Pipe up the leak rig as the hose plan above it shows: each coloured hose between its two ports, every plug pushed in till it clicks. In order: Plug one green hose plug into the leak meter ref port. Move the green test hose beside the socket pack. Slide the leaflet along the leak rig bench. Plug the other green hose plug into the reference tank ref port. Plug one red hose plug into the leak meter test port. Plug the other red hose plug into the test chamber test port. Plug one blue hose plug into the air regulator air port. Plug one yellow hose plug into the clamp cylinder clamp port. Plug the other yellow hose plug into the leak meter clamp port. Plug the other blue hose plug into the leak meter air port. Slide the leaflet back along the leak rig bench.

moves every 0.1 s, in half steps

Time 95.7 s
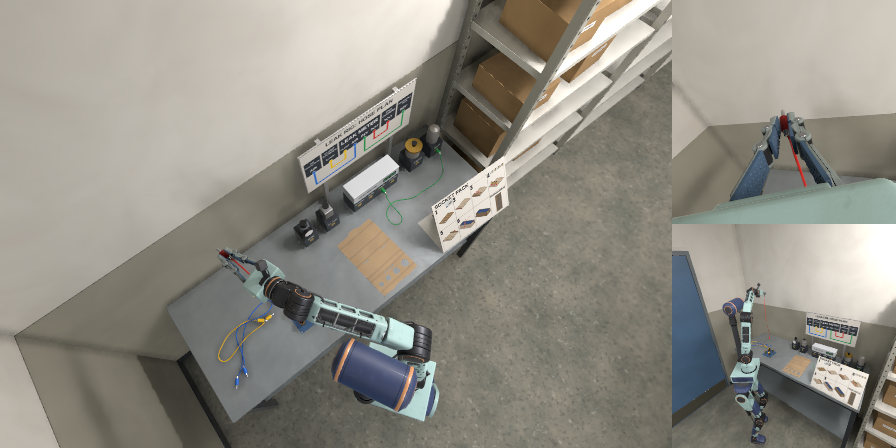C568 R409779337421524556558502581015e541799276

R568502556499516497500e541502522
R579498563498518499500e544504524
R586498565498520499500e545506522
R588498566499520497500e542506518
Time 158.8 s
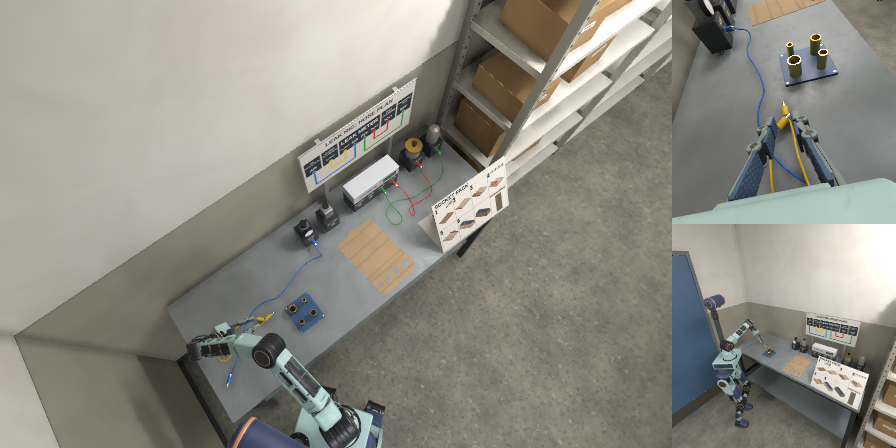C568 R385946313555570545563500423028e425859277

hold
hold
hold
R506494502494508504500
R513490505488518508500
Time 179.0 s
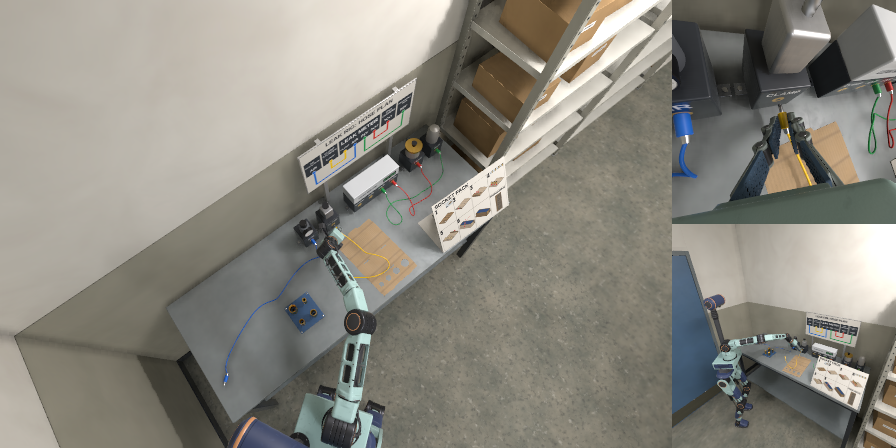C568 R478952422512579560570450551015e503874302

R492500510
R494500510
R494500510
R492500510
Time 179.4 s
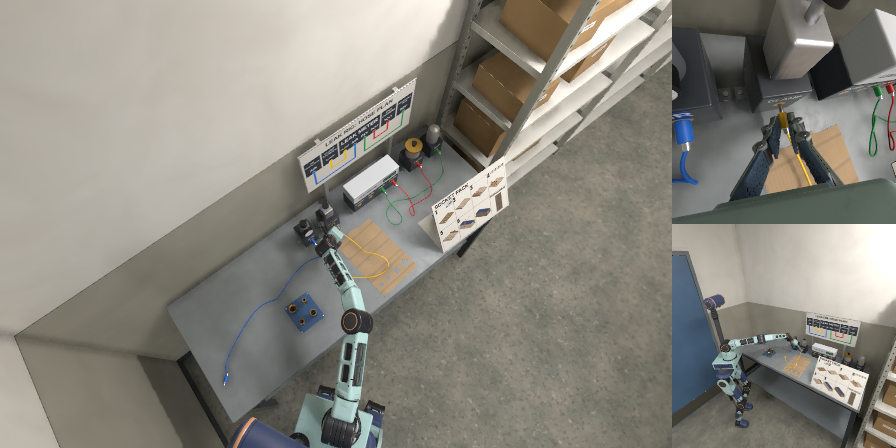C568 R477952424512579560570450551015e500876303

R491500513
R493502512
R493502512
R493502512
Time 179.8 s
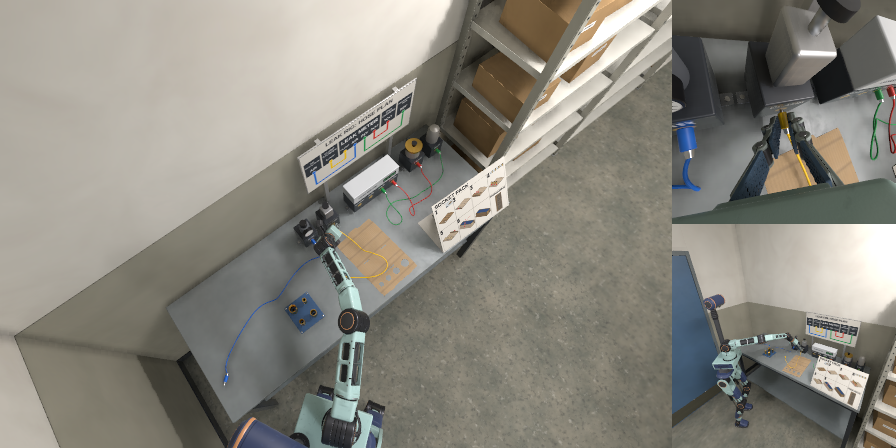C568 R475952426512579560570450551015e497878303

R492502516
R491502518
R488500519
R488500519
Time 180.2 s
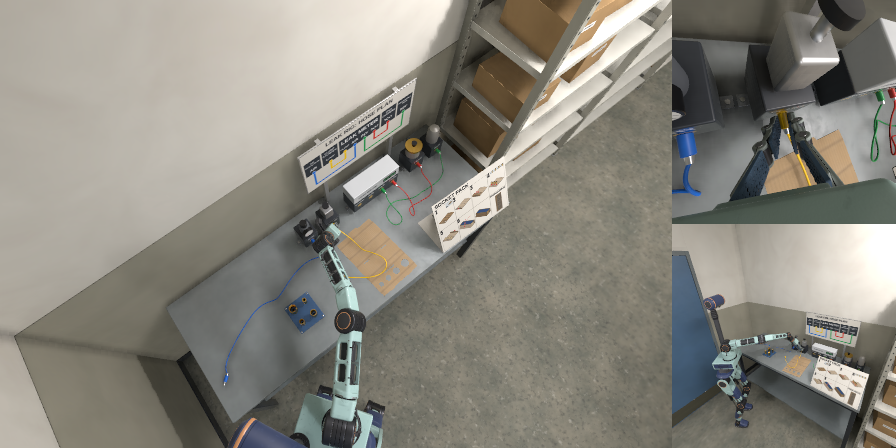C568 R475952427513580559570451551015e493880304

R486500520
R501502503504500501500
hold
hold
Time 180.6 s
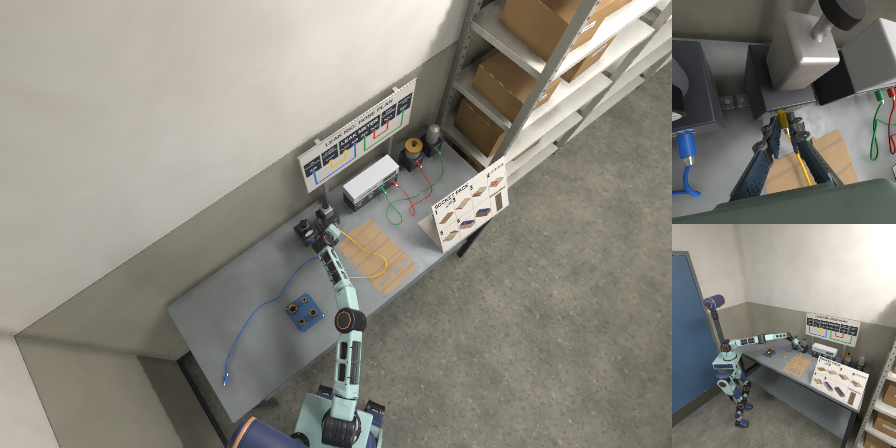C568 R475953427513579560570450551015e494879304

hold
hold
hold
R502500501504500501500
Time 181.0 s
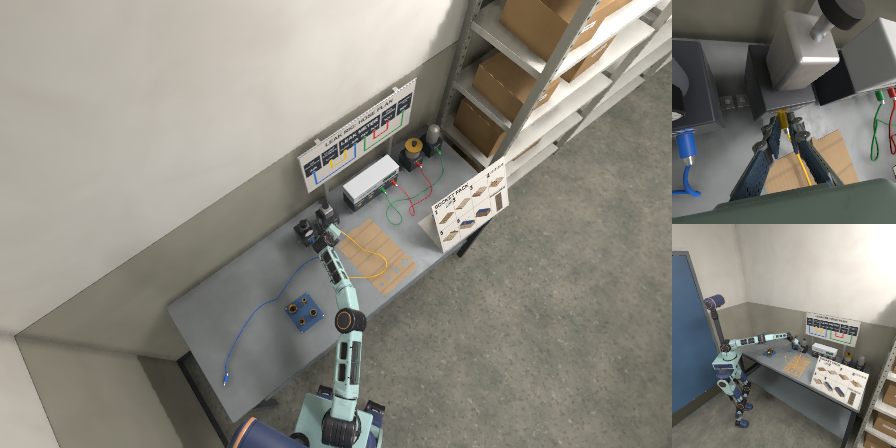C568 R475953427513579560570450551015e494880304

R503500497
hold
hold
R503500499498500499514
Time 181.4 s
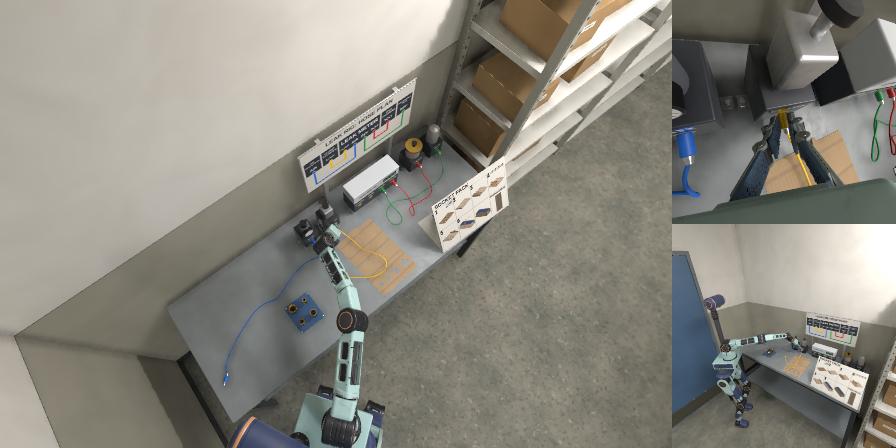C568 R475953427512578561571450550015e496878304

R503500499498500499513
R503500499500500500500
hold
R501496496
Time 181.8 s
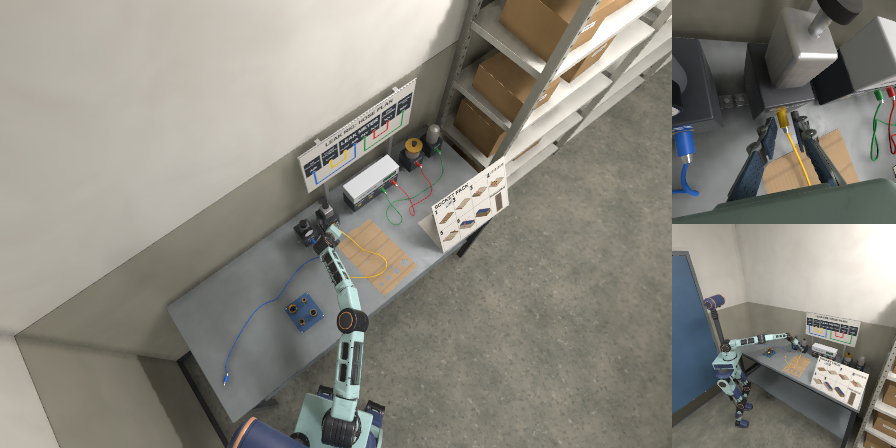C568 R475953426512579561570450550028e496878303

R505482481
R513466460500498500500
R522454442501492498500
R530454434500484496500
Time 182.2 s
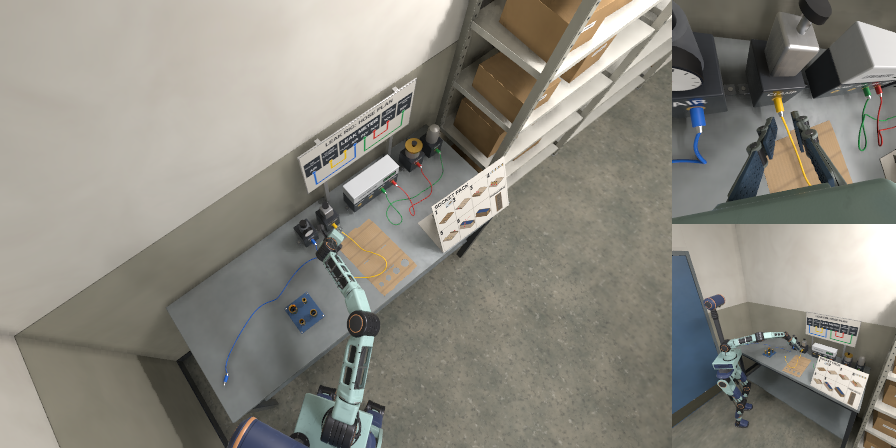C568 R479945417511578562567448553028e506866299

R537472433497472492500e584442453
R539492433495462492500
R542510430490454492500
R541516426488450493500
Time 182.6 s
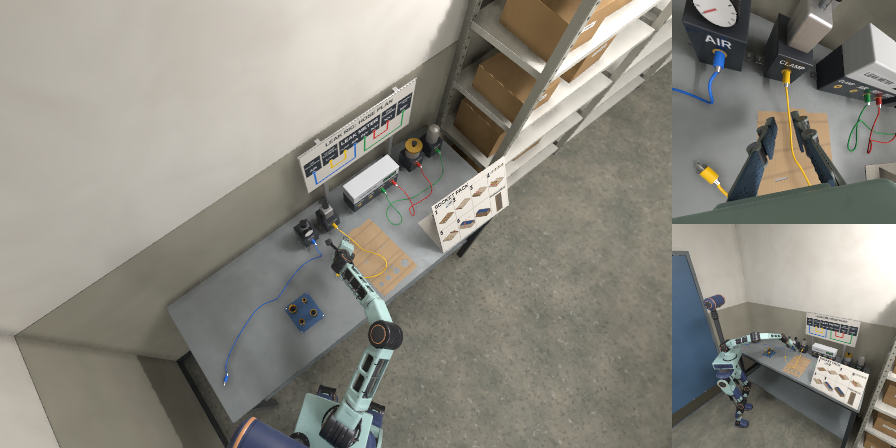C568 R487944402498580560546447572028e524856289

R539518421481452499500e594518446
R539516416476454506500e593540448
R532510418470460516500e581560456
R525506424467466526500
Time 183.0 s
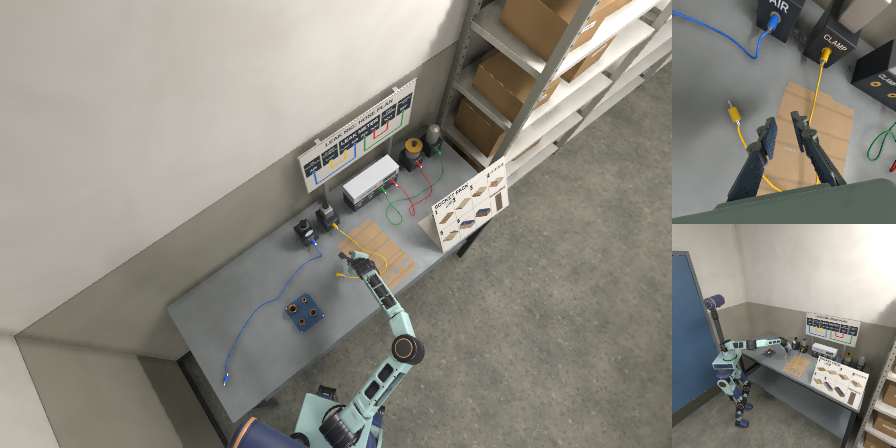C568 R495946384477588541523464590028e543863277

R516502436467472535500
R511502444469476542500
R505500455474482546500
R501500464480488546500
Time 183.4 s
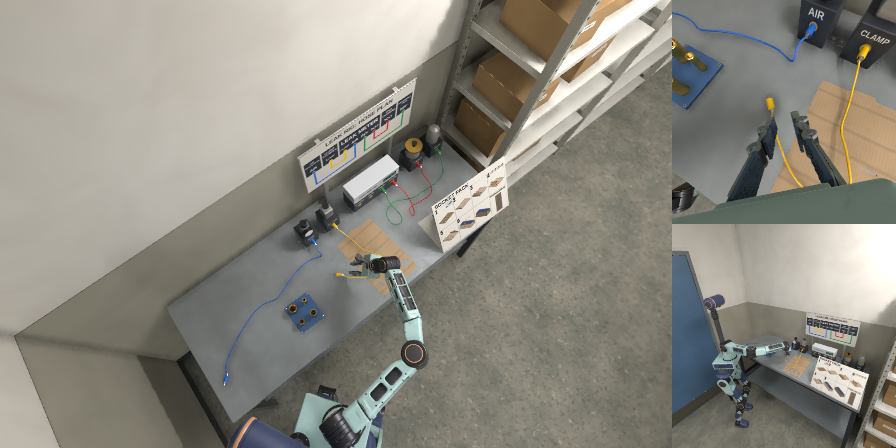C568 R497946373445582517516489598028e550878274

R500500477486492542500
R501500487490496532500
R498500493493500523500
R497498497496500516500
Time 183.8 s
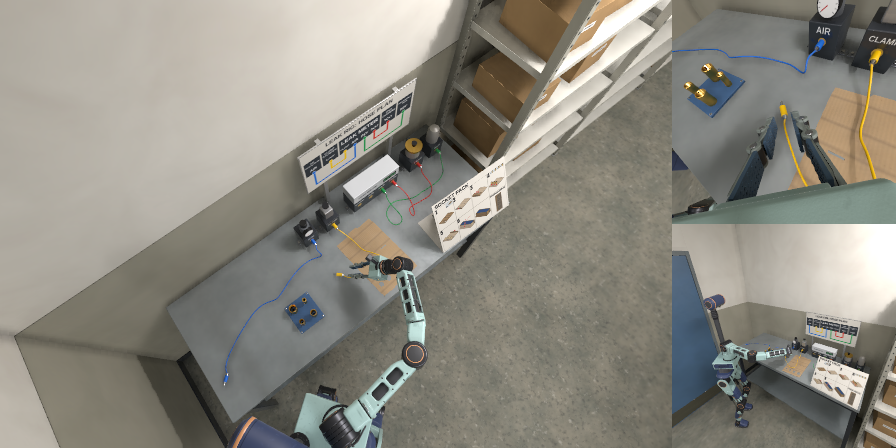C568 R497946370429570511515499599028e551889274

hold
hold
hold
hold
hold
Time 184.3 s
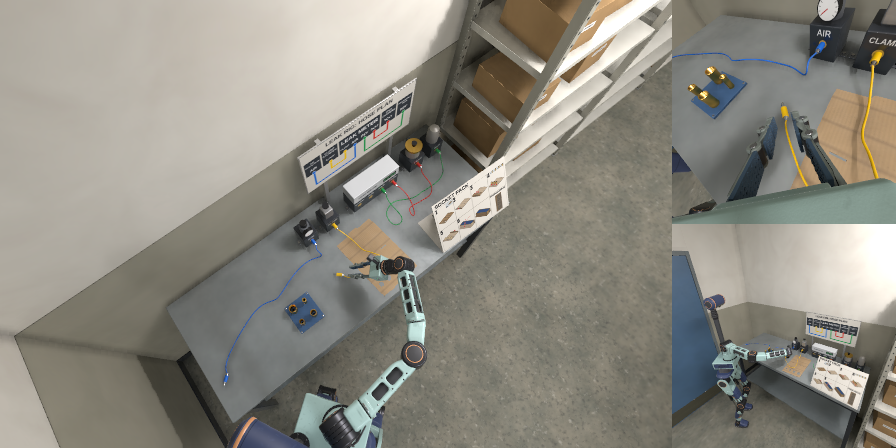C568 R497946370427568511514500599028e550891275

R482516502
R463532503499498502500
R447542505e484532513
R444546506500498500500e482530519
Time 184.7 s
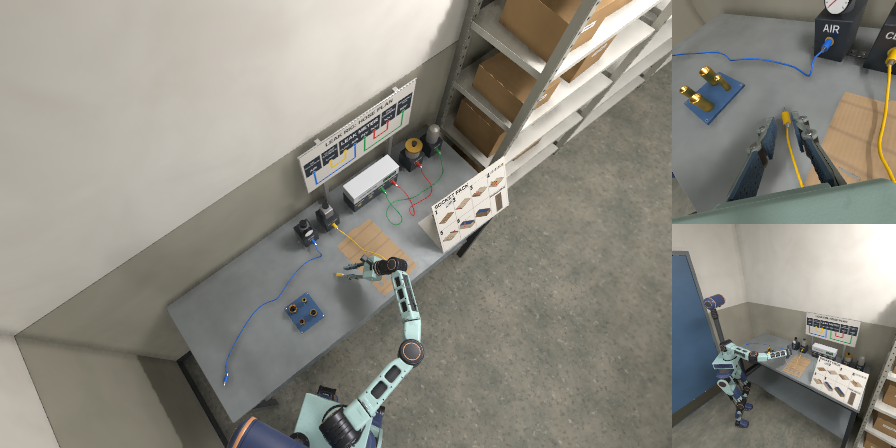C568 R490952370426567510513501599028e548895277

R455548506
R471546504500498500500
R487534501
R494526500
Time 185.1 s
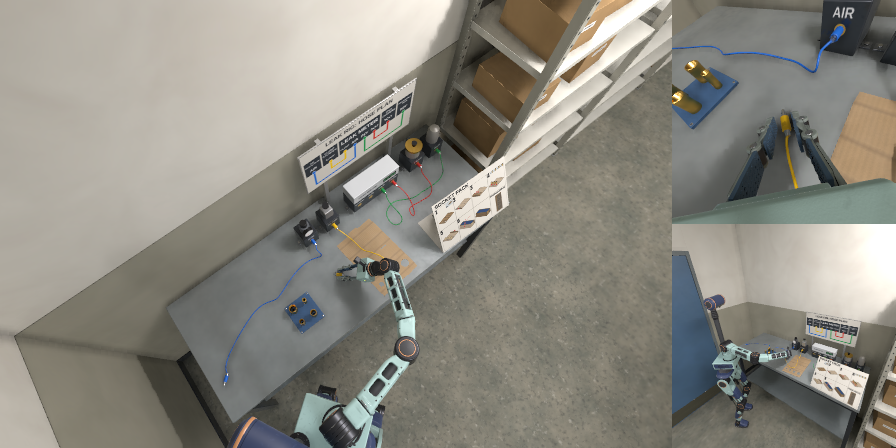C568 R483962371426567508512501599028e545899279

R498514499
hold
hold
R500500500501500498472
hold
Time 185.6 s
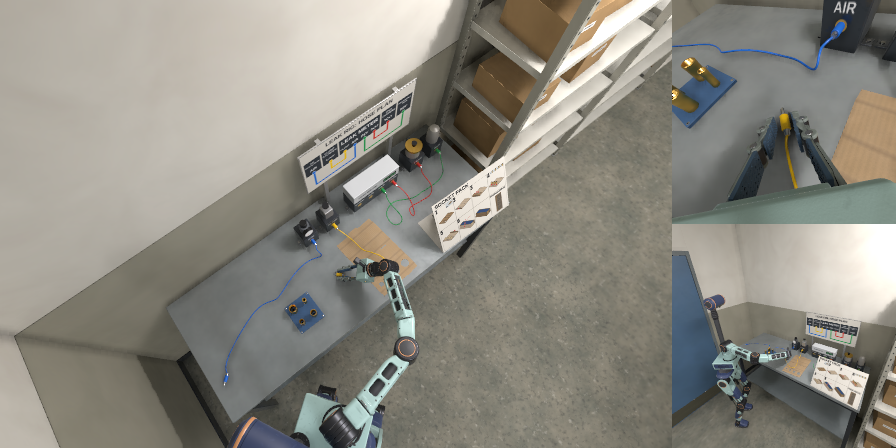C568 R483963371427567509512500599028e545900279

R500500500500500500500
hold
hold
hold
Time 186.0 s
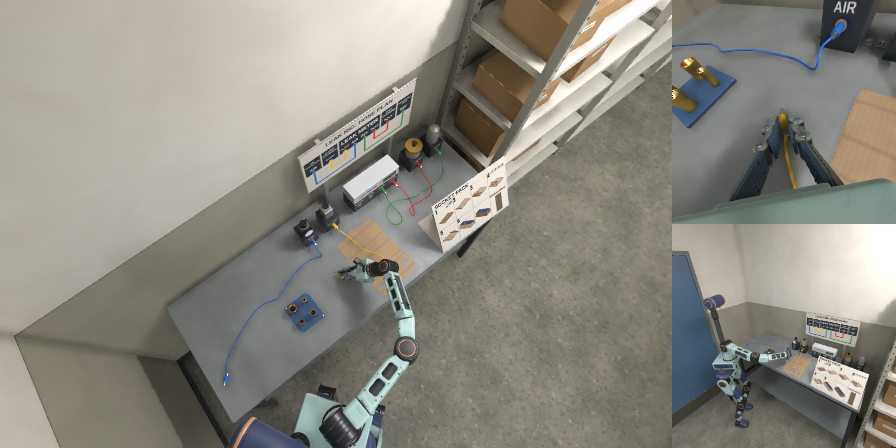C568 R483963371427568509512500599015e545900279

hold
hold
R500476500
R499450504500502500500
R493424512501508503500
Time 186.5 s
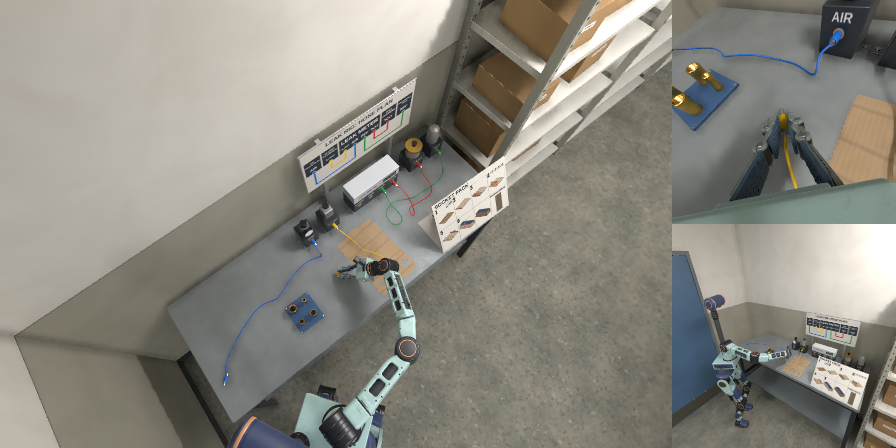C568 R483958372427568509513500599015e546897279

R485412522502514505500e512464492
R476406536503522510500e510468491
R469406548504530512500e513464490
R466408555504538512500e511456489
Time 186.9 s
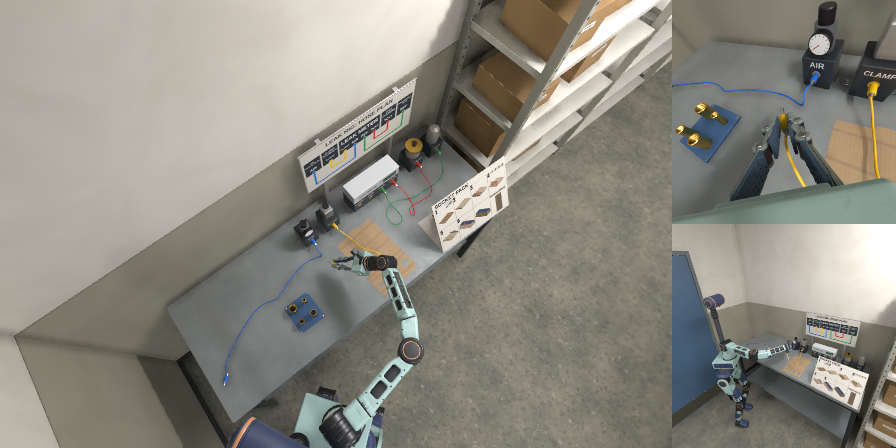C568 R478940378426564520525500597015e548888278

R466412555504540512500e508456490
R468412554503540510500e500444496
R472422549502536507500
R475436542500528504500
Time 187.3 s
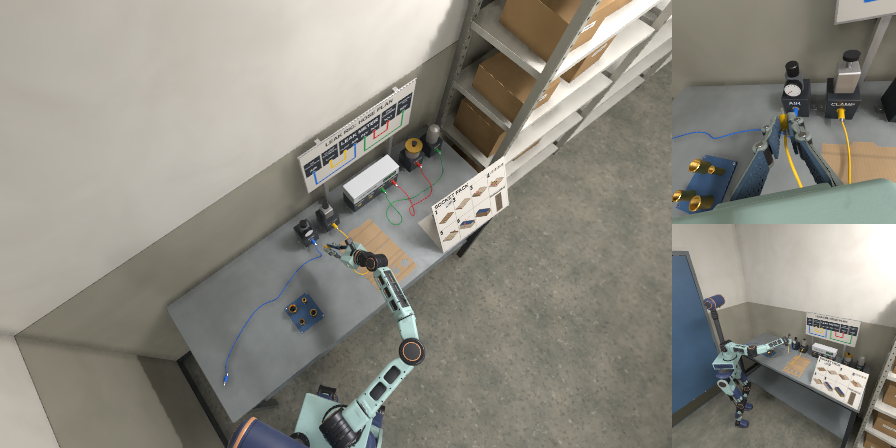C568 R471921390431558542552501585015e547876277

R481448533502522501500
R489462524502516501500
R493474512502508501500
R497488507500504500500
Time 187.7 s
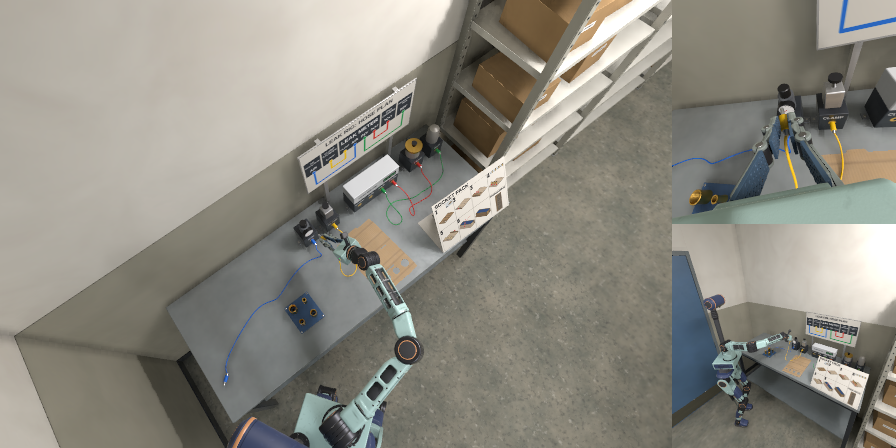C568 R467910396437557553564501576015e544867278

hold
R500500500
hold
hold
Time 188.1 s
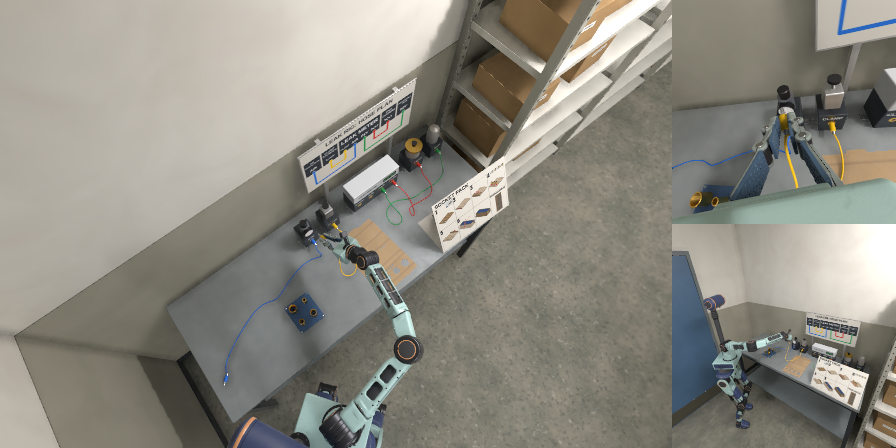C568 R467910396437557553565501576015e544866278

B505496500
B514490499
B524484499
B532478499
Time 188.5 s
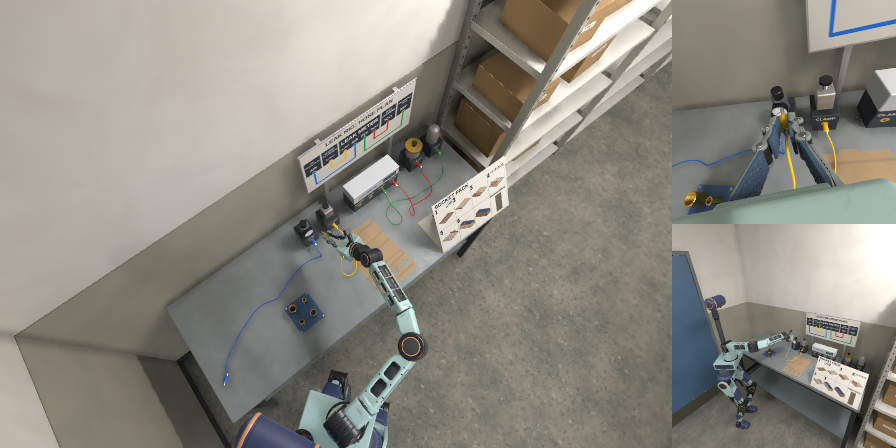C568 R473910400438557553565501576015e549866282

B539473499
B544469498
B547466498
B548466498
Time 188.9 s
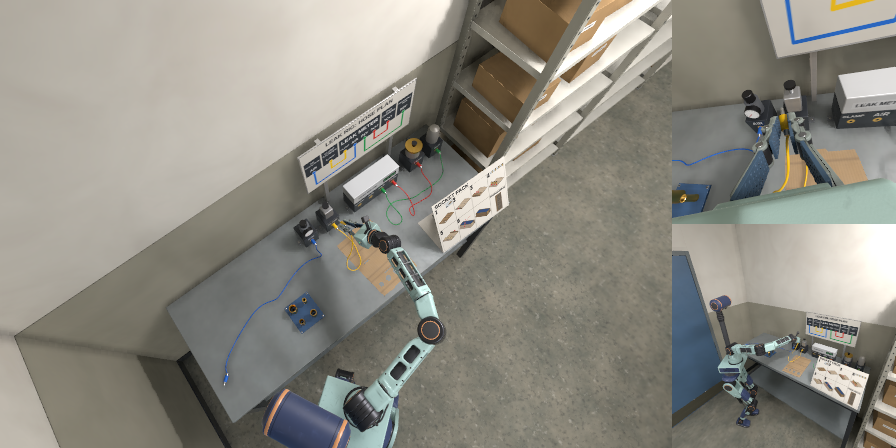C568 R492910414438557553566501575015e567866295

B548467498
B545469499
B539472499
B532477499
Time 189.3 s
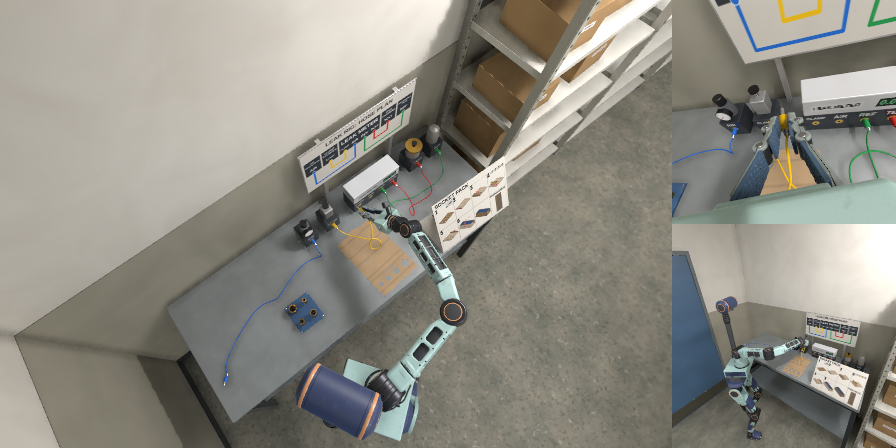C568 R510910428438557553566501575015e587867310

R498498499501500498500 B524483499
B516489499
hold
hold
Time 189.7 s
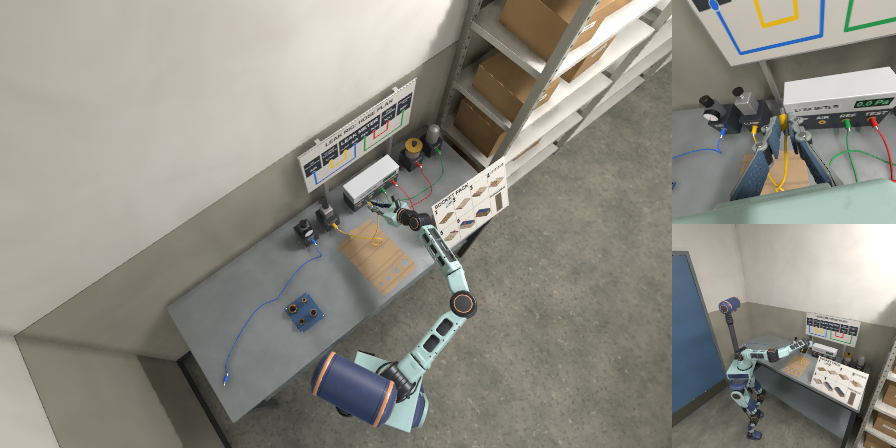C568 R520910435438557554566501575015e594866315

hold
hold
hold
hold
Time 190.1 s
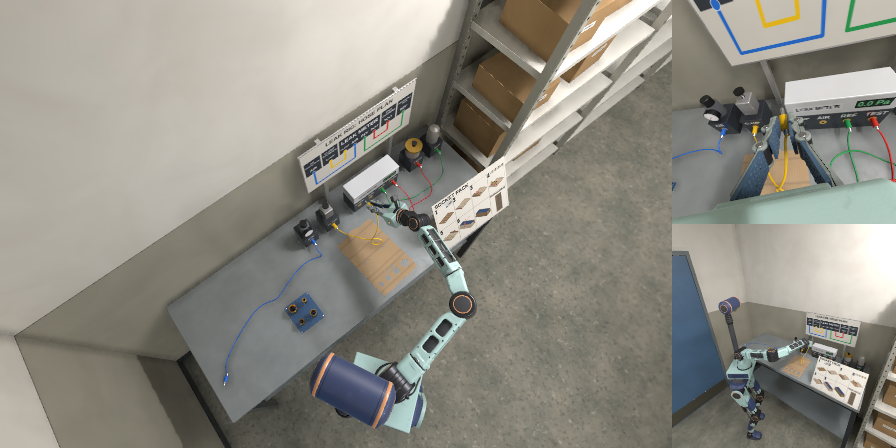C568 R519910434438558554566500575015e594866315

hold
R496522505499504502500
R494546510501506503500
R489572517499510502500
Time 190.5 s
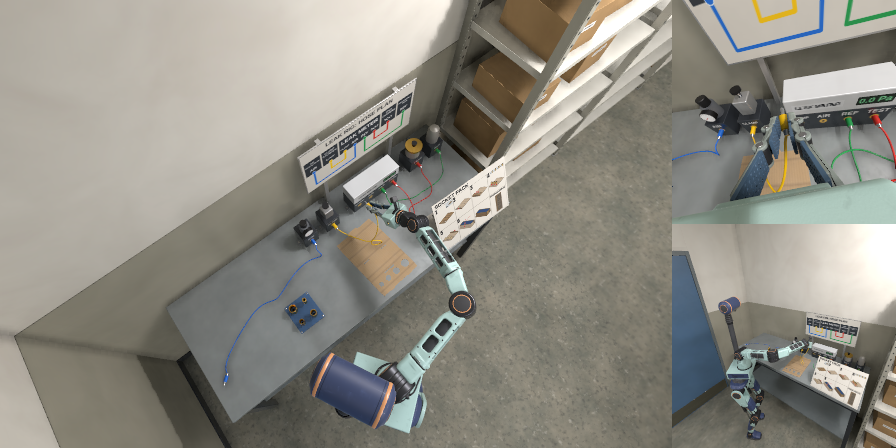C568 R518915436439557555568501574015e594868316

R489590522498516499500
R487600523493518495500
R492596521491518490500
R493588519488514487500
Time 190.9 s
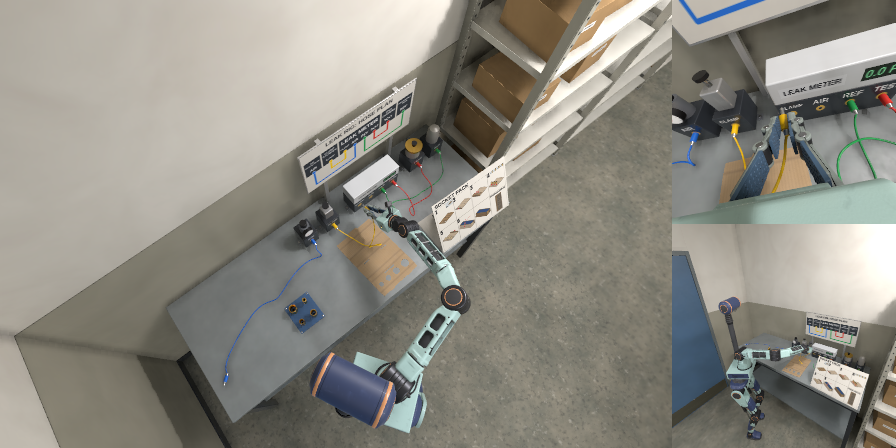C568 R516935440447561559576502565015e588869321

R493578519488512487500
R493564519491508490500
R491552518496504494500e469522525
R492538514e483526515
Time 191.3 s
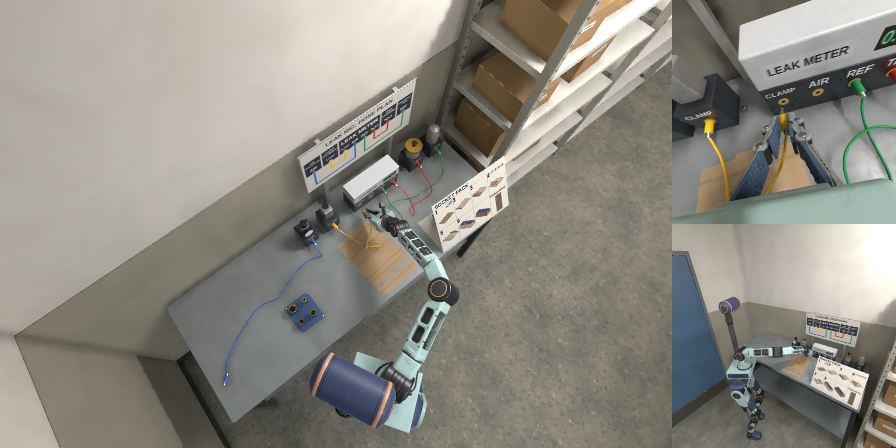C568 R514950445455568558580501561015e578871328

R494526510e487518512
R498510506e493508506
Re500504500
R500500500
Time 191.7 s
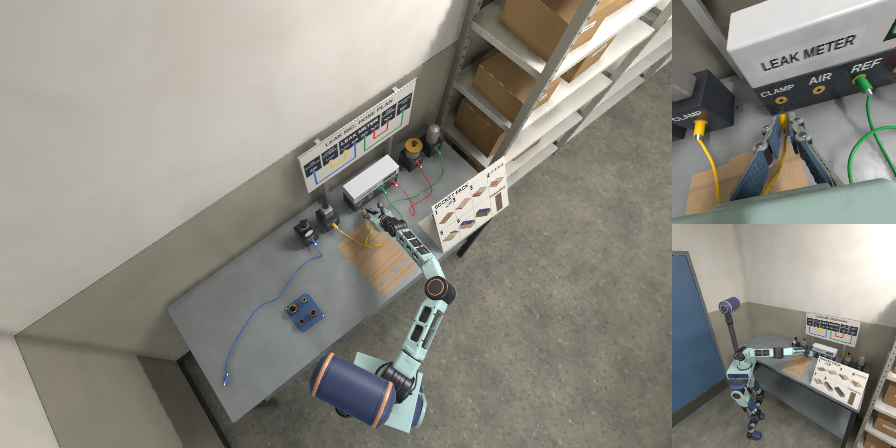C568 R514954446456568558580501560015e577874330

hold
hold
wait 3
R498500499
hold
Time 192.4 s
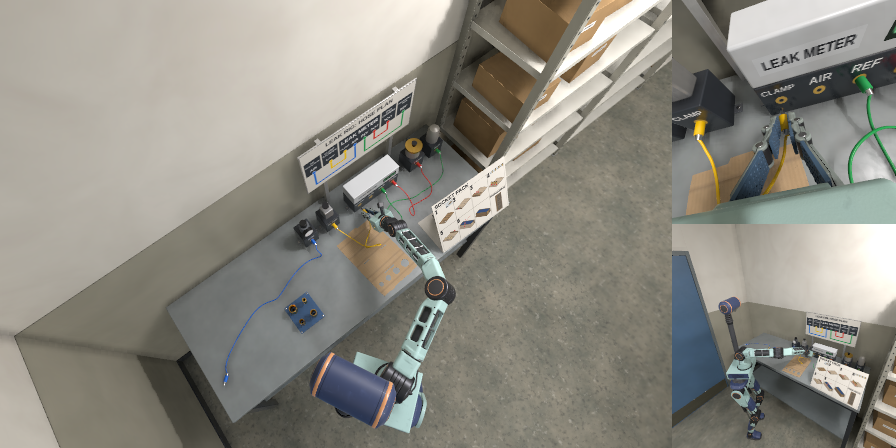C568 R513954446455568558580501560015e577874330

R497500501
hold
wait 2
R499498502
R500496504
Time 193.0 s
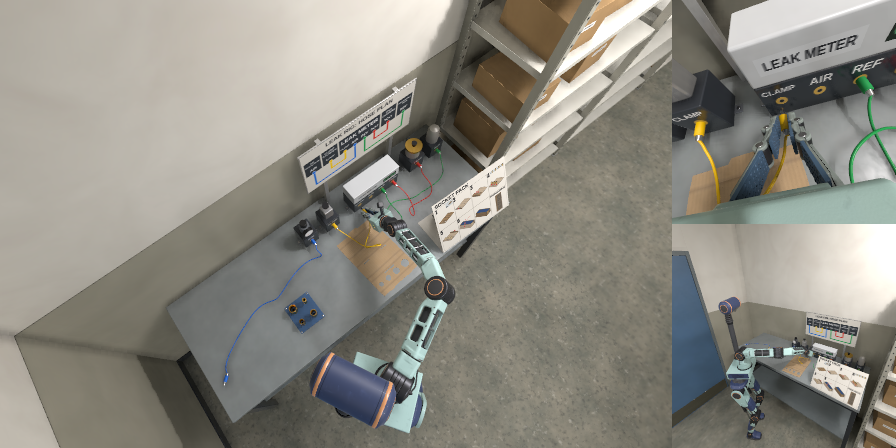C568 R513953446455568558580501560015e576874330

R499494508
R496496509
R496498509
R496498509
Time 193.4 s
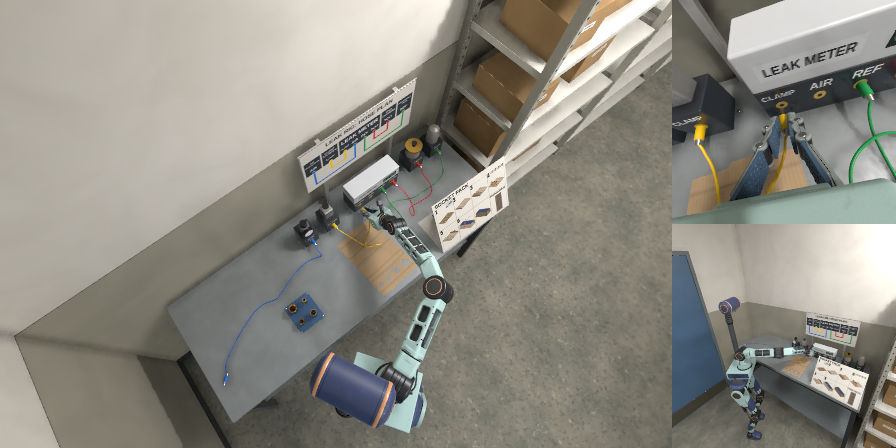C568 R512953448455568558580501561015e575875331

R495498509
R494500510
R492500510
R493500508
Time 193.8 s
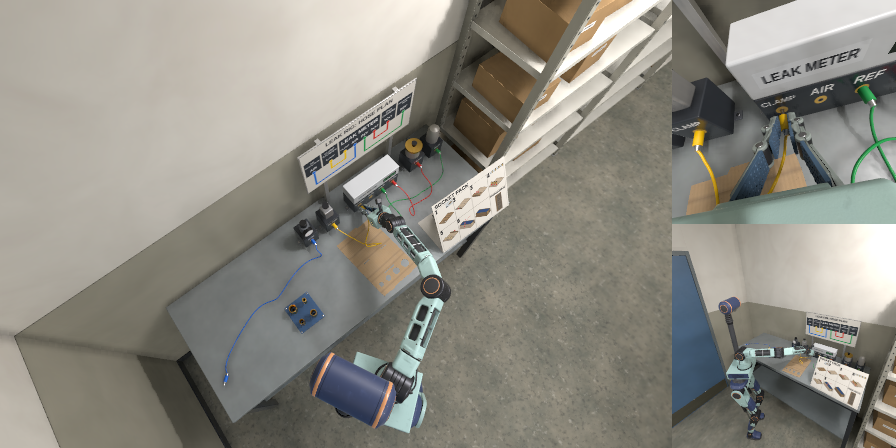C568 R511952450455568558580501560015e573877332

R493500508
R491500512
R491500513
R491500512500502500500
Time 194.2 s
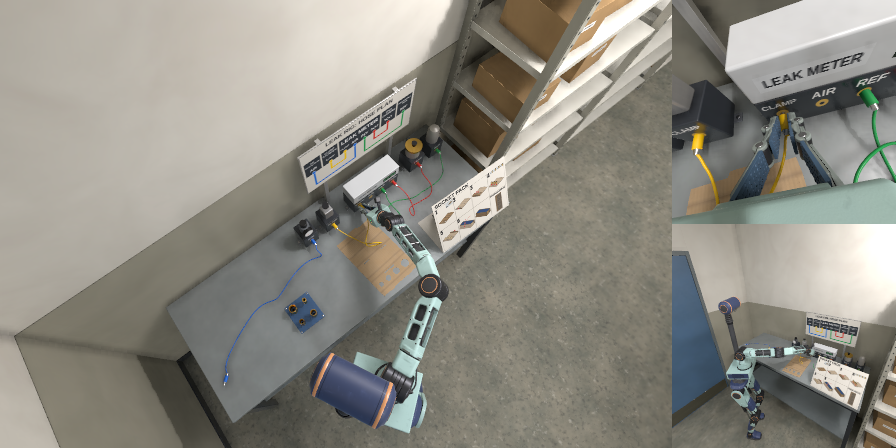C568 R510952451456569557580501561015e571878333

R489500513
R487500516
R486502518
R486502518
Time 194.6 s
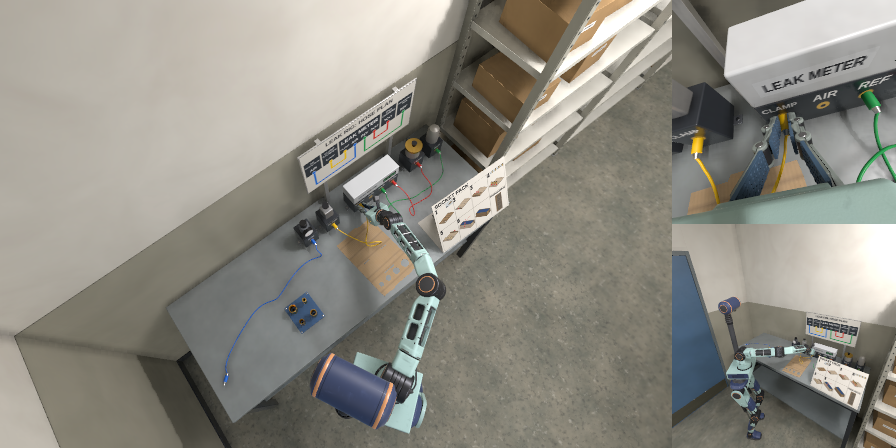C568 R509952453456570557580501560015e569878334

R484500520504500501500
R499502502502500501500
hold
R497502501
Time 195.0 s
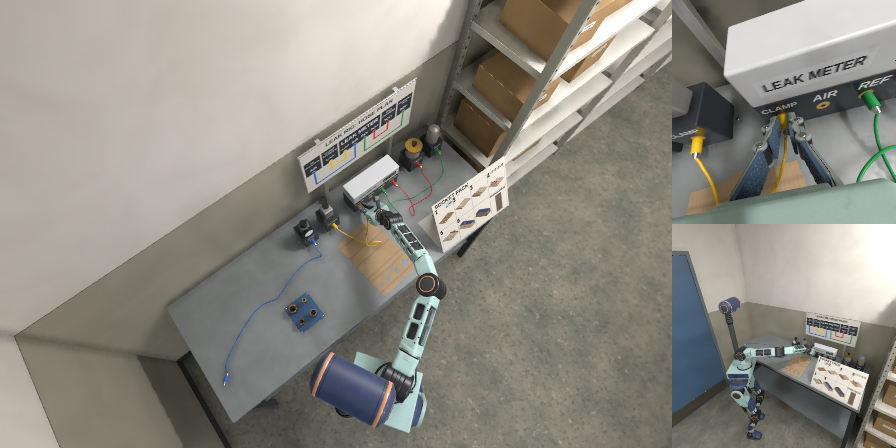C568 R509953453456569557580501560015e570878334

hold
hold
hold
R498500499502500501500
R500500496
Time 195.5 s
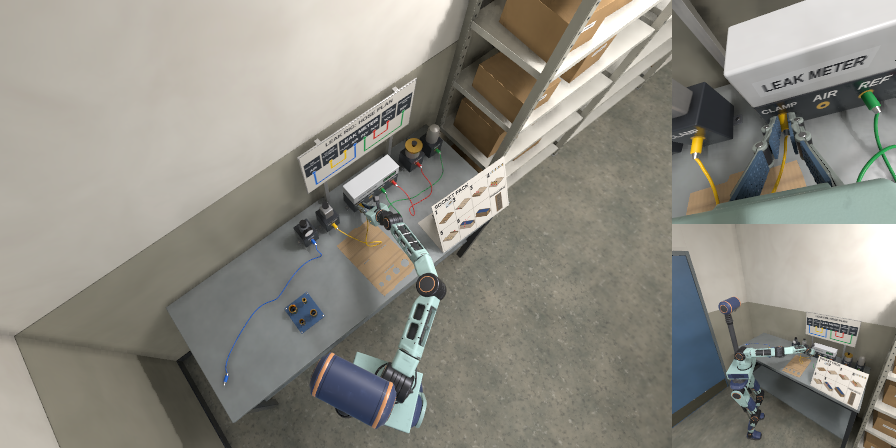C568 R509953453456569557580501560015e570877334

hold
hold
R500498500500500500500
hold
hold
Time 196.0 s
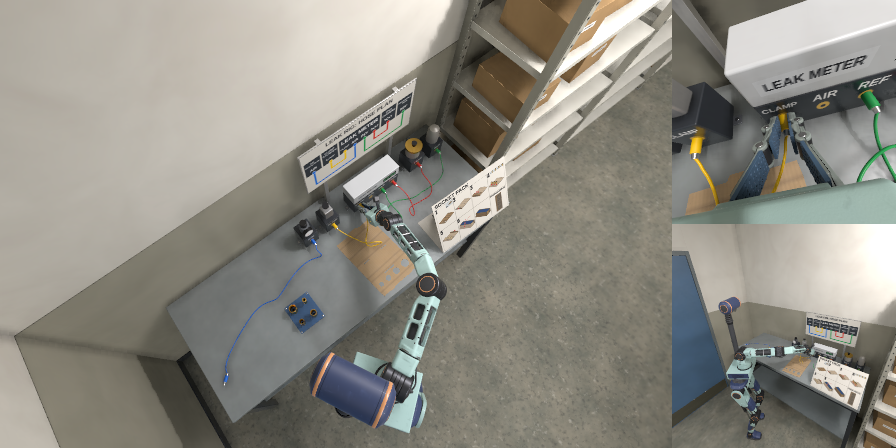C568 R509953452457569558580500560015e570877334

hold
R501500498500500500514
hold
hold
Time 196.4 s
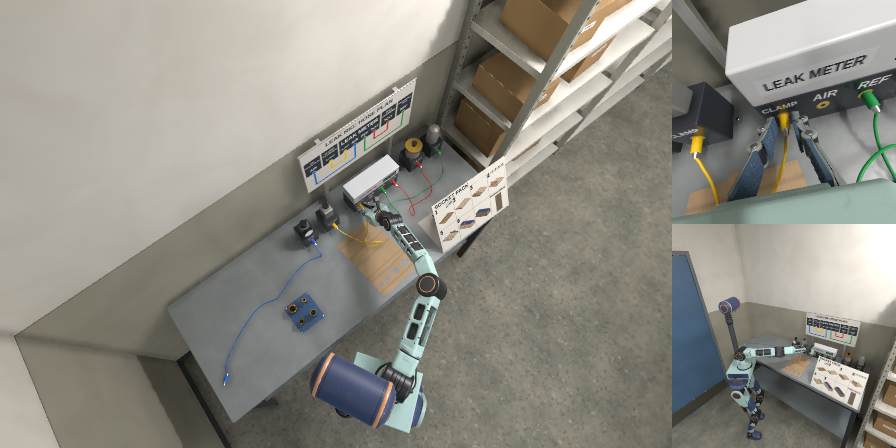C568 R510952452457569558580500560029e570877334

R500500500
R500498500
R504480489499498502500
R509458476
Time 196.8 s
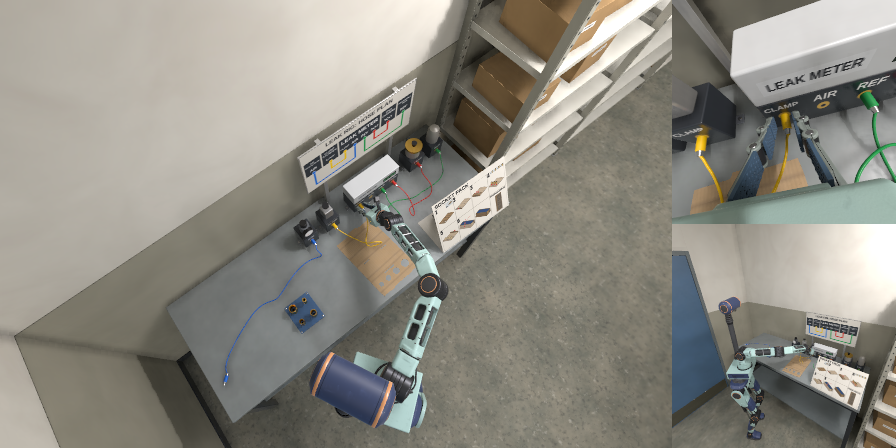C568 R510951451456569558580501560029e571876333

R498446456499492502500
R472450440497482501500
R444462429495472502500
R420470418494464504500
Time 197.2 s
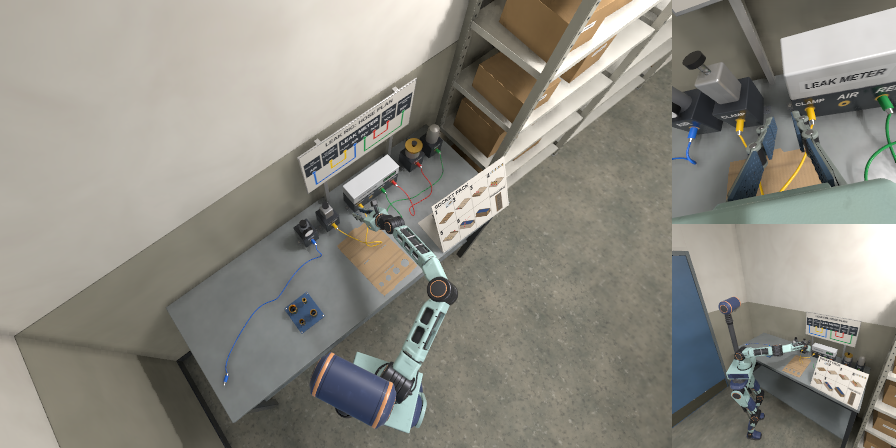C568 R502940437447569549570503572029e577867328

R406480410494458504500
R404486409494458504500e507526503
R402492411492458505500
R403494411493458506500
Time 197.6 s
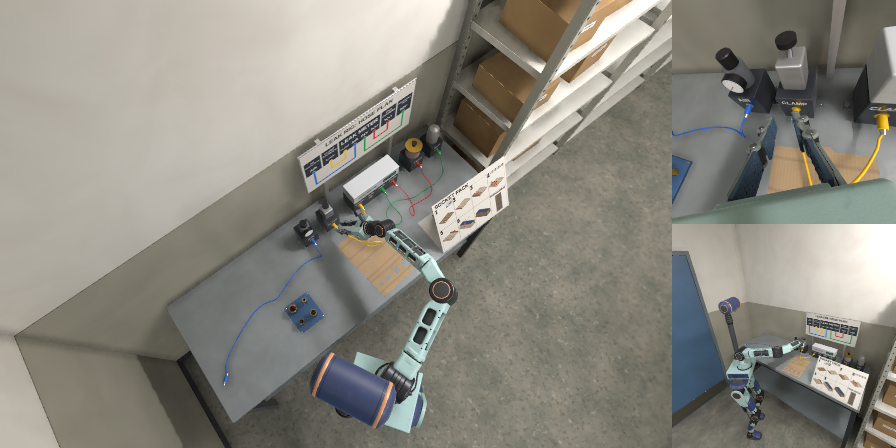C568 R484937420435569531549507587029e579870328

R402494411493458506500
R400494408493460506500
R402498409493460506500
R406500410496462505500e463532524
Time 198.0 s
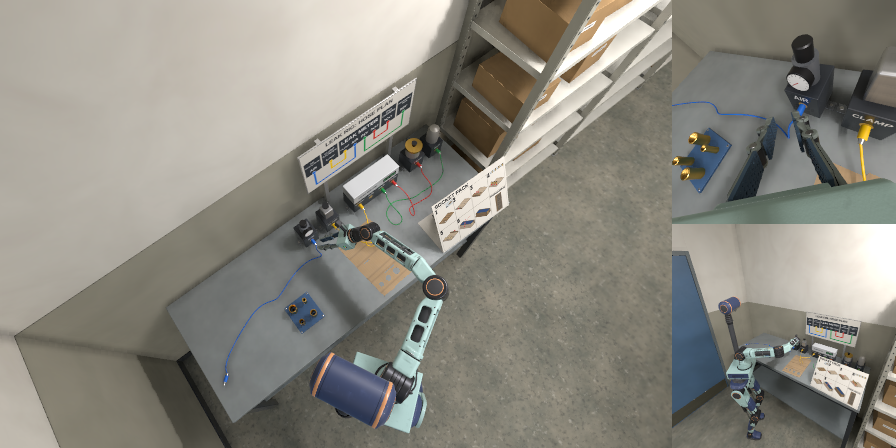C568 R461936398426567504516513598029e573875332

R407500408495462507500
R409502409495462507500
R409502407498464506500
R410504405498464506500
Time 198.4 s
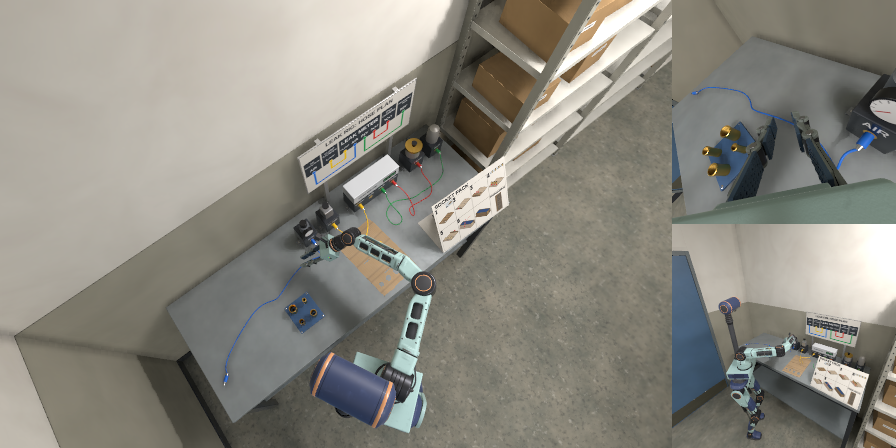C568 R441936378425564482489515598029e563880337

R411506403498464506500
R413508404498466506500e434530520
R415506405500468506500e436534516
R417508404499468508500e428530515
